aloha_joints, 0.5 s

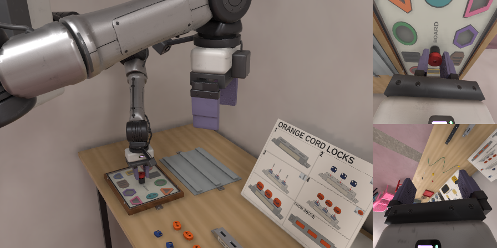R joints 99 23 -82 77 -84 103 -125, 599 -109 558, 0 0 -100, 0 100 0, 94. L joints 2 74 -71 118 28 -49 -162, 165 385 58, 0 0 -100, -74 -68 0, 27. Torso joints 520. Base. Camera 757 -636 778, -34 85 -41, 93 36 -2
[0.043, 1.287, -1.237, 2.061, 0.488, -0.854, -2.832, 0.28, 1.725, 0.399, -1.437, 1.342, -1.474, 1.791, -2.178, 1.00, 0.520, 0.000, 0.000, 0.000]

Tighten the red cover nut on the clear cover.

[0.037, 1.286, -1.230, 2.061, 0.489, -0.855, -2.798, 0.39, 1.725, 0.399, -1.437, 1.342, -1.474, 1.791, -2.178, 1.00, 0.520, 0.000, 0.000, 0.000]
